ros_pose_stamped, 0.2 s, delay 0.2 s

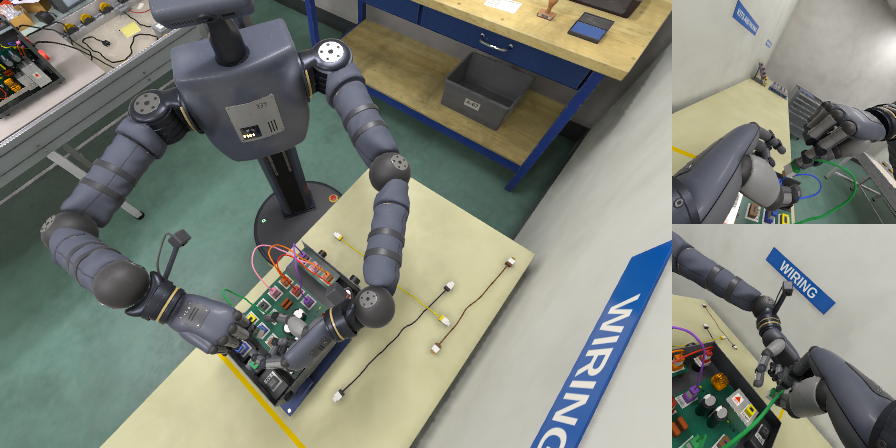R 631 -114 277, 26 26 -93, 58 73 36, 0, tips 16 37 125, 17 51 126, 7 45 63, -10 43 56, -22 42 51. L 645 -100 255, -54 -77 -34, -81 59 -5, 32, tips 15 -14 125, 15 -79 125, 6 -44 73, -10 -40 64, -21 -38 57. Base. Camera 762 62 862, -44 6 -90, 30 95 -8
right_pose: {position: {x: 0.6313, y: -0.1142, z: 0.2767}, orientation: {x: 0.326, y: 0.927, z: 0.169, w: 0.079}}
right_gripper: {position: 0.0000}
right_thumb: {thumb_x: 0.0156, thumb_y: 0.0369, thumb_z: 0.1252}
right_index: {index_x: 0.0165, index_y: 0.0514, index_z: 0.1256}
right_middle: {middle_x: 0.0067, middle_y: 0.0448, middle_z: 0.0629}
right_ring: {ring_x: -0.0104, ring_y: 0.0425, ring_z: 0.0560}
right_little: {little_x: -0.0221, little_y: 0.0421, little_z: 0.0509}
left_pose: {position: {x: 0.6446, y: -0.0996, z: 0.2549}, orientation: {x: 0.360, y: -0.737, z: 0.276, w: 0.501}}
left_gripper: {position: 0.0321}
left_thumb: {thumb_x: 0.0149, thumb_y: -0.0142, thumb_z: 0.1246}
left_index: {index_x: 0.0150, index_y: -0.0790, index_z: 0.1251}
left_middle: {middle_x: 0.0060, middle_y: -0.0435, middle_z: 0.0727}
left_ring: {ring_x: -0.0097, ring_y: -0.0403, ring_z: 0.0641}
left_little: {little_x: -0.0211, little_y: -0.0383, little_z: 0.0575}
base: {forward: 0.0000, left: 0.0000, turn_left: 0.000}

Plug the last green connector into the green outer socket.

right_pose: {position: {x: 0.6293, y: -0.1166, z: 0.2777}, orientation: {x: 0.326, y: 0.927, z: 0.169, w: 0.079}}
right_gripper: {position: 0.0002}
right_thumb: {thumb_x: 0.0166, thumb_y: 0.0521, thumb_z: 0.1201}
right_index: {index_x: 0.0187, index_y: 0.0386, index_z: 0.1204}
right_middle: {middle_x: 0.0067, middle_y: 0.0449, middle_z: 0.0630}
right_ring: {ring_x: -0.0106, ring_y: 0.0423, ring_z: 0.0560}
right_little: {little_x: -0.0217, little_y: 0.0421, little_z: 0.0510}
left_pose: {position: {x: 0.6501, y: -0.0923, z: 0.2592}, orientation: {x: 0.361, y: -0.737, z: 0.276, w: 0.501}}
left_gripper: {position: 0.0327}
left_thumb: {thumb_x: 0.0145, thumb_y: -0.0143, thumb_z: 0.1246}
left_index: {index_x: 0.0149, index_y: -0.0793, index_z: 0.1251}
left_middle: {middle_x: 0.0065, middle_y: -0.0435, middle_z: 0.0742}
left_ring: {ring_x: -0.0097, ring_y: -0.0402, ring_z: 0.0658}
left_little: {little_x: -0.0210, little_y: -0.0386, little_z: 0.0587}
